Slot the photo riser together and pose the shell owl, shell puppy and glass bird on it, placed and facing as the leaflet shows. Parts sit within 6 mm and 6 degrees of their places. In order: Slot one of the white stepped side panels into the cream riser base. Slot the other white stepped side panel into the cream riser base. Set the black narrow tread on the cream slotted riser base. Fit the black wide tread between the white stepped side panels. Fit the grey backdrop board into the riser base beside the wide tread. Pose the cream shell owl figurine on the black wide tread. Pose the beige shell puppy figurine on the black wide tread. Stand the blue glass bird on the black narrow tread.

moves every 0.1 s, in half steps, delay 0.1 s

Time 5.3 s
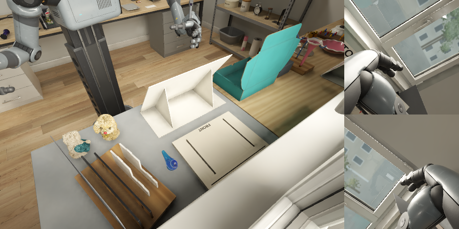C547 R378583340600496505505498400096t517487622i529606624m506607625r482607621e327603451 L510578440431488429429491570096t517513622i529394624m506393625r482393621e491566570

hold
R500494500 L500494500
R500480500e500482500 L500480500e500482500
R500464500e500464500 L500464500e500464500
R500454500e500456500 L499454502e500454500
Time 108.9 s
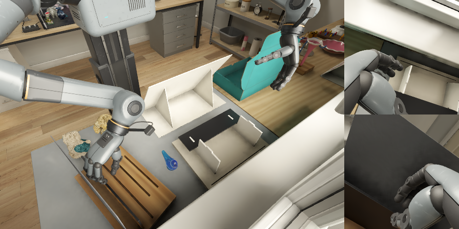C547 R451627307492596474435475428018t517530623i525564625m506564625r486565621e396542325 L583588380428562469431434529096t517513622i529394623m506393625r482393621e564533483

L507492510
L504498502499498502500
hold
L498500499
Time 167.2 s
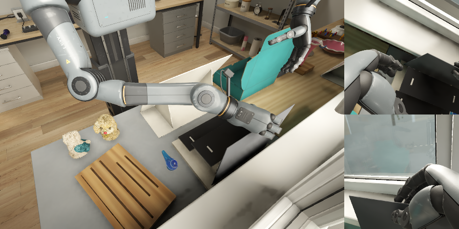C547 R571601336572563529554475420014t517532623i525564624m506561624r486560620e436583359 L592577390426556462433433531096t517513622i529394623m506393625r482393621e562530491

Rm500502500
hold
Rm500501500r500501500
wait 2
Rt500504500i500496500m500495500r500495500
hold
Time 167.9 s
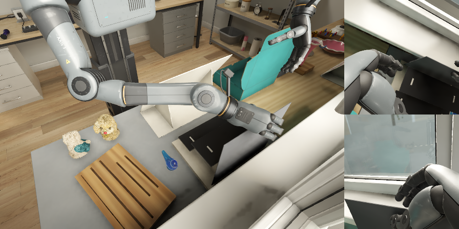C547 R571601336572563529554475420023t517527623i525567624m506567625r486567621e436583359 L592577390426556462433433531096t517513622i529394623m506393625r482393621e562530491

Rt500504500i500496500m500495500
Rt500504500i500496500m500495500r500495500
Ri500496500m500495500r500495500
Rt500503500i500496500m500494500r500495500
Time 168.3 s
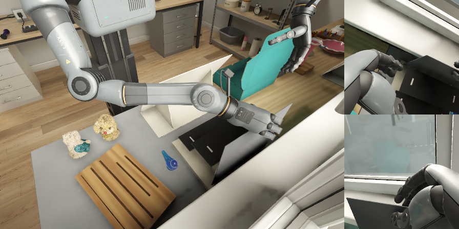C547 R571601336572563529554475420012t517532623i525562625m506560625r486561621e436583359 L592577390426556462433433531096t517513622i529394623m506393625r482393621e562530491

Rt500504500i500495500m500494500r500495500
Ri500495500m500494500r500495500
Rt500504500i500495500r500495500
Rt500504500i500495500
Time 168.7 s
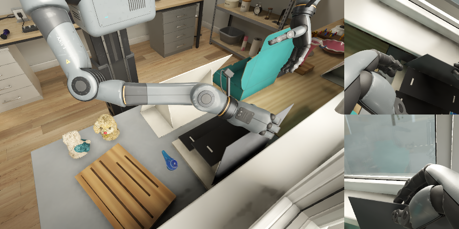C547 R571601336572563529554475420003t517536623i524557625m506554625r487555621e436583359 L592577390426556462433433531096t517513622i529394623m506393625r482393621e562530491

Rt500502500i500495500
Rt501514495i499492497m500495498r500495500
Rt504529486i499484492m500491495
Rt506539477i498478487m500488493
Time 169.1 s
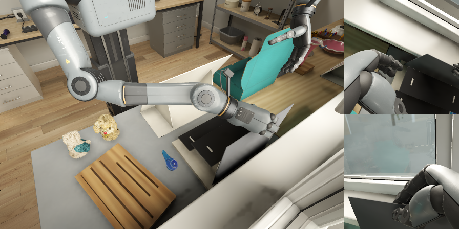C547 R571601336572563529554475420000t517538624i524554625m506551625r487551621e436583359 L592577390426556462433433531096t517513622i529394623m506393625r482393621e562530491

Ri498477487
R497498501t506537478i498476487m500487493r501493497
R495498507t506536479i498475487
R493498512e490502498
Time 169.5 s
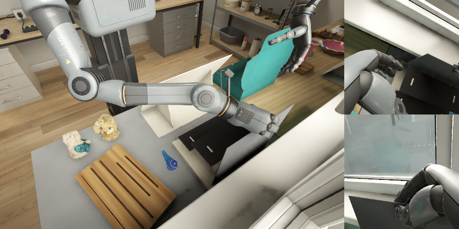C547 R571601336572563529554475420000t517541622i524554625m506551624r487548621e435583359 L592577390426556462433433531096t517513622i529394623m506393625r482393621e562530491

R488498517
R488498517
R489498515
R493498510
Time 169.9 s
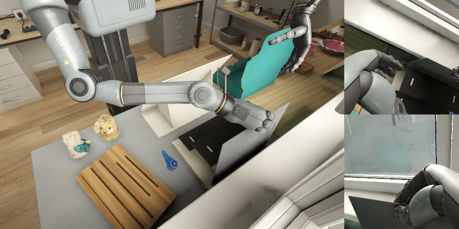C547 R569601340572563529554475420000t517540623i524553624m506551625r487548622e432585360 L592577390426556462433433531096t517513622i529394623m506393625r482393621e562530491

R499500502
R505500493
R507498488
R508498486
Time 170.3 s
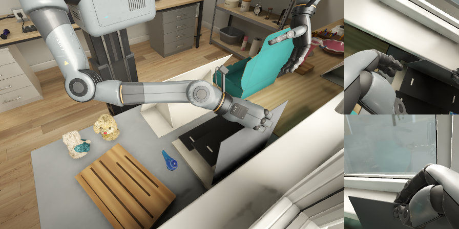C547 R569601340572563529555475420000t517540623i524553624m506551625r487548622e433585360 L592577390426556462433433531096t517513622i529394623m506393625r482393621e562530491

R508500486
R507500488
R504500491
R503500493
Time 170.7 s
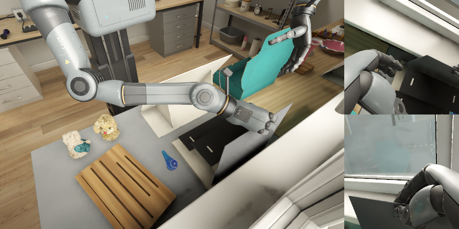C547 R571601337572563529555475420000t517540623i524553625m506550624r487547621e435583359 L592577390426556462433433531096t517513622i529394623m506393625r482393621e562530491

R503500493
R502498495
R501498498
hold
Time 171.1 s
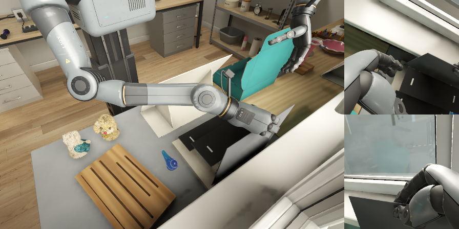C547 R572601336572563529554475420000t517540623i524554625m506550624r487547621e436582358 L592577390426556462433433531096t517513622i529394623m506393625r482393621e562530491

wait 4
R499500502
hold
R497498501
hold
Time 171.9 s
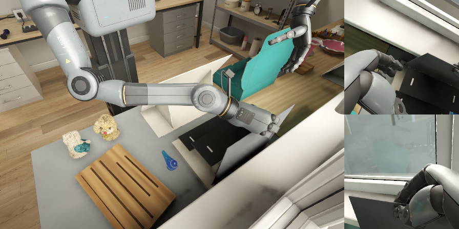C547 R572601336572563529554475420000t517540623i524554625m506550624r487547621e436582358 L592577390426556462433433531096t517513622i529394623m506393625r482393621e562530491

hold
R500500500
Rt504529486i498481491m500490495r500495497
Rt501510496i499493497m500497498r500498499
Rt500499500i500501500m500501500r500501500
Rt500499500i500501500r500502500
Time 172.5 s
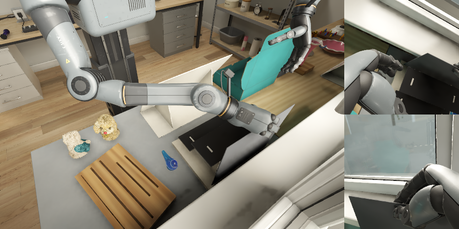C547 R572601336572563529554475420000t517539623i524554625m506551625r487547621e436582358 L592577390426556462433433531096t517513622i529394623m506393625r482393621e562530491

Rt500499500i500502500m500502500r500502500
Rt500499500i500502500m500502500r500503500
Rt500495500i501505500m500508500r499507500
Rt500488500i501510500m500514500r499513500
Rt500490500i501510500r498517501
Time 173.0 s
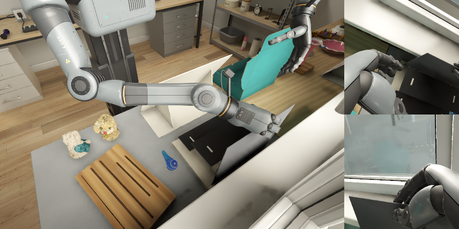C547 R572601336572563529554475420007t517535623i525559625m506557625r487553621e436582358 L592577390426556462433433531096t517513622i529394623m506393625r482393621e562530491

Rt500494500i501506500r499512500
Rm500503500
hold
hold
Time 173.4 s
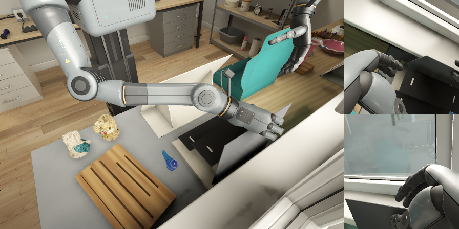C547 R572601336572563529554475420023t517527623i525567625m506567625r486567621e436582358 L592577390426556462433433531096t517513622i529394623m506393625r482393621e562530491

hold
Rt500504501i499494500m500495500r500495500
hold
Rt500504500i499494500m500495500r500495500
Rt500506500i499494500m500495500r500495500
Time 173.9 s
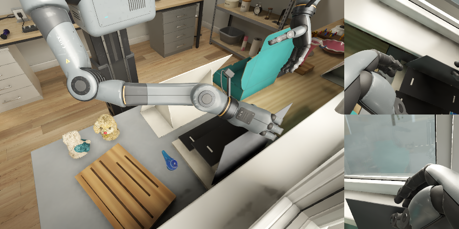C547 R572601336572563529554475420015t517530624i525561625m506562625r486563621e436582358 L592577390426556462433433531096t517513622i529394623m506393625r482393621e562530491

Rt500506500i499494500m500495500r500495500
Rt500505500i499493500m500495500r500495500
Rt500505500i499494500m500494500r500495500
Rt500505500m500495500r500495500
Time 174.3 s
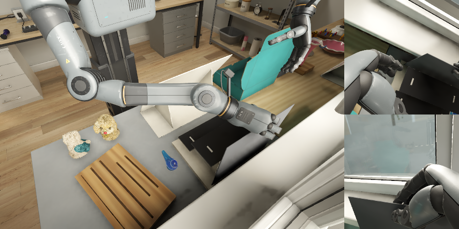C547 R572601336572563529554475420004t517535624i524555625m506557625r486557621e436582358 L592577390426556462433433531096t517513622i529394623m506393625r482393621e562530491

Rt500501500i500496499r501494500
Rt502516494i499488495m500497498r501493500
Rt504531485i498479490m500493495
Rt506541476i498474486m500490494
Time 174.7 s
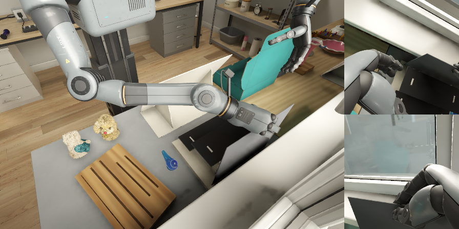C547 R572601336572563529554475420000t517538624i524553625m506552624r487550621e436582358 L592577390426556462433433531096t517513622i529394623m506393625r482393621e562530491

Rt506538477i498473485m500492495
R498498499500500500500t506538478i498471485m500491496r500499499
R497498501m500491495r501493496
R495498507
R492498514
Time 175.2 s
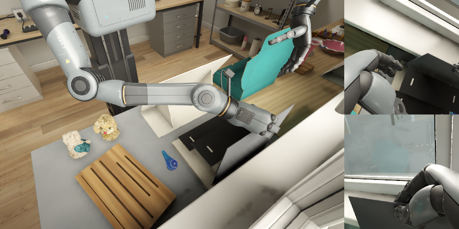C547 R571601336572563529554476420000t517540623i524553626m506551623r487548621e435583359 L592577390426556462433433531096t517513622i529394623m506393625r482393621e562530491

R488500517r500495498
R488500519
R488498517
R490498513
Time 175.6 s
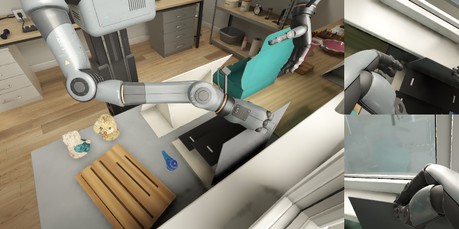C547 R569601339572563529554475420000t517540623i524553626m506551623r487548621e433585360 L592577390426556462433433531096t517513622i529394623m506393625r482393621e562530491

R496500505
R501500498r501493497
R506500492
R508500486
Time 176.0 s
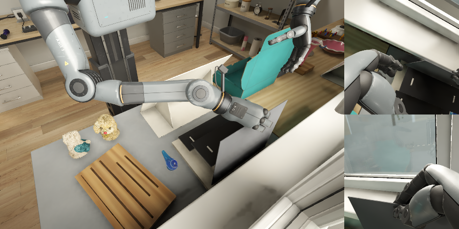C547 R568601341572563529554475420000t517540623i524552625m506551623r487548621e432585361 L592577390426556462433433531096t517513622i529394623m506393625r482393621e562530491

R510498487
R508498486
R507500490
R504500491
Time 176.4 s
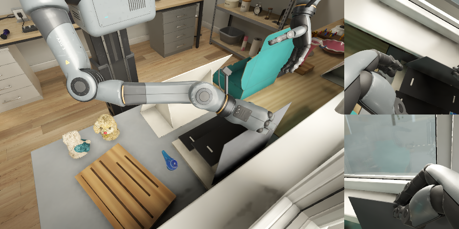C547 R571601337572563529554476420000t517540623i524553626m506551623r487547621e435583359 L592577390426556462433433531096t517513622i529394623m506393625r482393621e562530491

R503498493
R502500495
R502500496
hold
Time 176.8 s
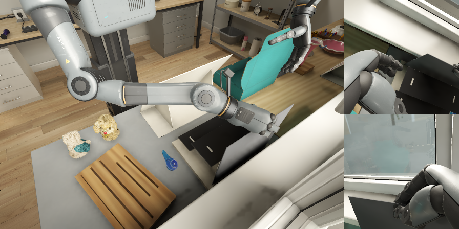C547 R571601336572563529554476420000t517540623i524553626m506551623r487547621e436583359 L592577390426556462433433531096t517513622i529394623m506393625r482393621e562530491

hold
hold
Rt503521491i499484494m500496498r500497499
Rt501500500i500499500m500499500r500499500
Rt500499500i500501500m500501500r500501500
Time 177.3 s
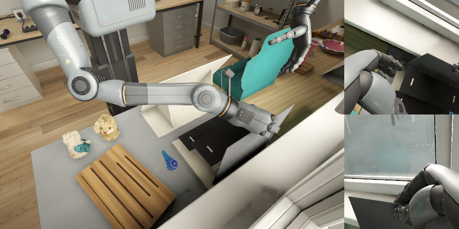C547 R572601336572563529554476420000t517539623i524553626m506551623r487547621e436583359 L592577390426556462433433531096t517513622i529394623m506393625r482393621e562530491

Rt500499500i500503501m500502500r500502500
Rt500500499i501506501m500503500r500503500
Rt500499499i500505500m500503500r500504500
Rt499493499i501511498m500509500r499511500
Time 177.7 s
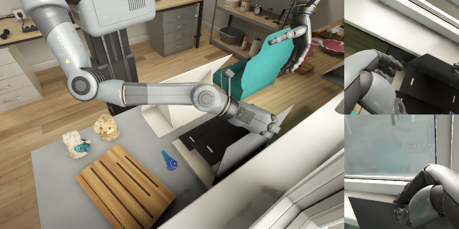C547 R572601336572563529554476420001t517536623i524556626m506553623r487549621e436583359 L592577390426556462433433531096t517513622i529394623m506393625r482393621e562530491

Rt499487500i502517497m500513501r499514500
Rt500490500i501515498
Rt500496500i501505499r499509500
Rt500500501
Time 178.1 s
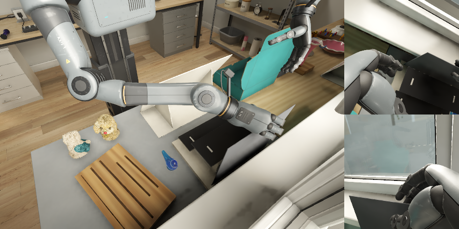C547 R572601336572563529554475420026t517526623i526571624m506566624r486563621e436583359 L592577390426556462433433531096t517513622i529394623m506393625r482393621e562530491

hold
Ri500498500
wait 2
Rt500507500i500497501m500496501r500495500
hold
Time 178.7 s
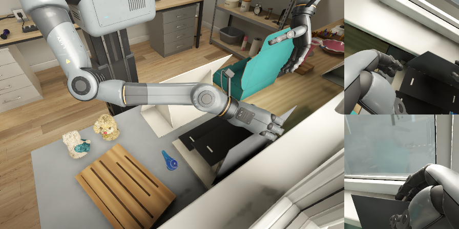C547 R572601336572563529554475420024t517526624i525567624m506567624r486567621e436583359 L592577390426556462433433531096t517513622i529394623m506393625r482393621e562530491

Rt500507499i500496500m500495500r500495500
Rt500506500i499493500m500494500r501494500
Rt500505500m500494500r500495500
Rt500504500i499494500m500495500r501494500
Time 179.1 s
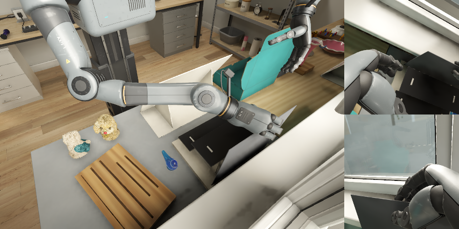C547 R572601336572563529554475420011t517534624i525563625m506561625r486561621e436583359 L592577390426556462433433531096t517513622i529394623m506393625r482393621e562530491

Rt500505500i499493500m500494500r501494500
Rt500505500i499493500m500494500r501494500
Rt500501499i500498499m500499499r500494500
Rt502516493i499490495m500497497
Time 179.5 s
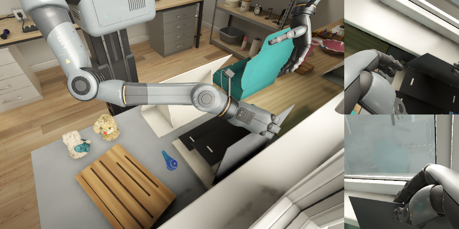C547 R572601336572563529554475420000t517538624i524556626m506554625r487553621e436583359 L592577390426556462433433531096t517513622i529394623m506393625r482393621e562530491

Rt504531484i499482491m500493495
Rt506539476i498476487m500490494
Rt506537478
Ri498475487m500490495r500495497
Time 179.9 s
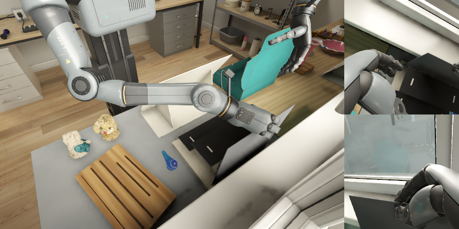C547 R572601336572563529554476420000t517542622i524555625m506553623r487550622e436583359 L592577390426556462433433531096t517513622i529394623m506393625r482393621e562530491

hold
Rr500495497
R500498500r500494497
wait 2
R492498509
R486496518e485506500
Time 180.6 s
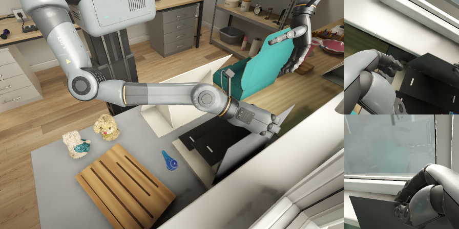C547 R571601337572563529554475420000t517542622i524555625m506552623r487549621e435583359 L592577390426556462433433531096t517513622i529394623m506393625r482393621e562530491

R485498520e484508502
R487498520e487510505
R488500519e489510506
R492500514
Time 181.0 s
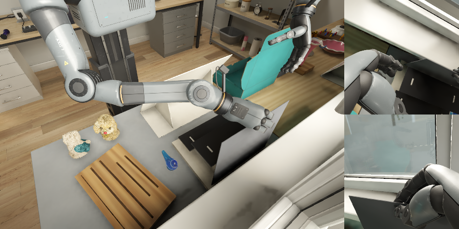C547 R568600340572563529554475420000t516542622i524555625m506552623r487550621e433585360 L592577390426556462433433531096t517513622i529394623m506393625r482393621e562530491

R498500505
R502500496
R505498489
R508498486
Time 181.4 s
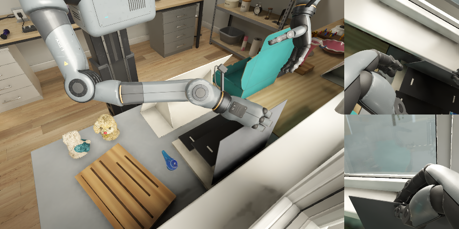C547 R568601341572563529554475420000t516542622i524554625m506553623r487550621e432585360 L592577390426556462433433531096t517513622i529394623m506393625r482393621e562530491

R508498486
R507498488
R507500490
R506500492
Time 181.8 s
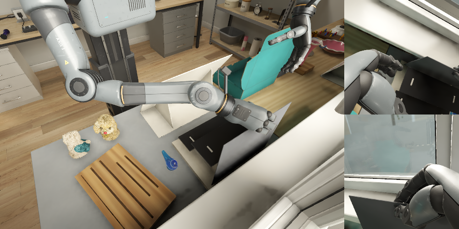C547 R570601338572563529554476420000t516542622i524555625m506552623r487549621e434584359 L592577390426556462433433531096t517513622i529394623m506393625r482393621e562530491

R503500493
R502498495
R502498496
hold
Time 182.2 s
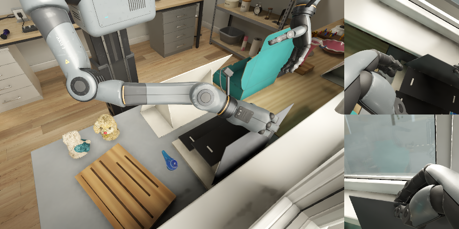C547 R571600337572563529554476420000t516542622i524555625m506552623r487549621e435583358 L592577390426556462433433531096t517513622i529394623m506393625r482393621e562530491

hold
hold
R500500500t507536479m500490494
R501500498
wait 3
Rt503519492i499487495m500495498r500497499
Rt499500500i500499500m500499500r500499500
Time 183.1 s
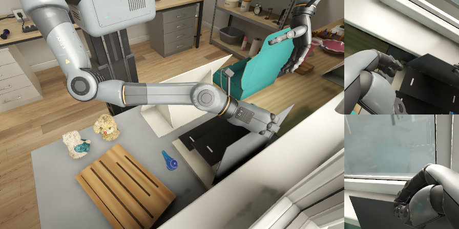C547 R571601336572563529554476420000t517541622i524555625m506552623r487549621e435583358 L592577390426556462433433531096t517513622i529394623m506393625r482393621e562530491

Rt500499500i500501500m500501500r500501500
Rt500499500i500501500m500502500r500502500
Rt500499499i500502499m500502499r500503500
Rt500498499i500502499m500503499r500503500
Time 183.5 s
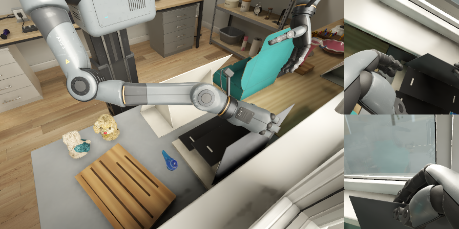C547 R571601336572563529554476420000t517539623i524557625m506554624r487550621e435583358 L592577390426556462433433531096t517513622i529394623m506393625r482393621e562530491

Rt500491500i501508499m500509500r499511500
Rt500488501i501510500m500511501r499516501
Rt500491501m500509501r499513500
Ri500503500m500505501
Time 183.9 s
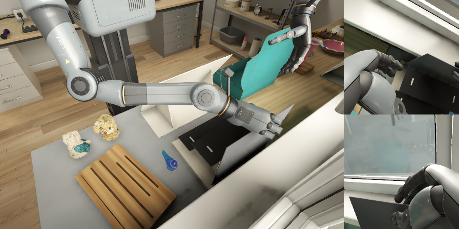C547 R571600336572563529554475420019t517529623i525565624m506563624r486563622e435583358 L592577390426556462433433531096t517513622i529394623m506393625r482393621e562530491

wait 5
Rm500501500
hold
R500500500
hold
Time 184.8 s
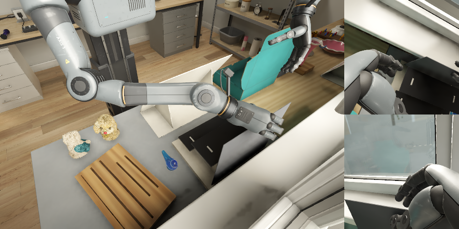C547 R571601336572563529554476420024t516527623i525567624m506567624r486567621e435583358 L592577390426556462433433531096t517513622i529394623m506393625r482393621e562530491

hold
Rt500502500i500499500m500498500r500497500
Rt500505500i500497500m500496500r500495500
Rm500496500
Rt500504500i500497500m500496500r500495500
Rt500504500i500497500m500496500r500495500
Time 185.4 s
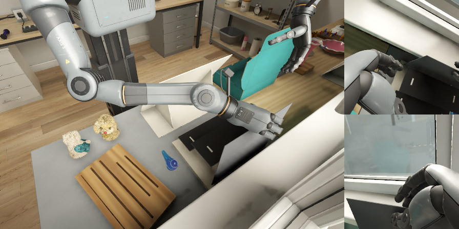C547 R571601336572563529554475420016t516531623i525564624m506564624r486563621e435583358 L592577390426556462433433531096t517513622i529394623m506393625r482393621e562530491

Rt500504500i500497500m500496500r500495500
Rt500504500i500497500m500495500r500495500
Rt500504500i500496500m500495500r500495500
Rt500504500m500495500r500495500
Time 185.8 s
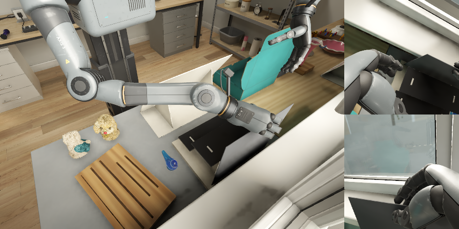C547 R571601336572563529554475420006t517536623i525560624m506557624r487556621e435583358 L592577390426556462433433531096t517513622i529394623m506393625r482393621e562530491

Rt500504500i500496500m500495500r500496500
Rt500504500i500496500m500495500
Rt500504500i500496500
Rt501507498i500497499m500498499r500498500
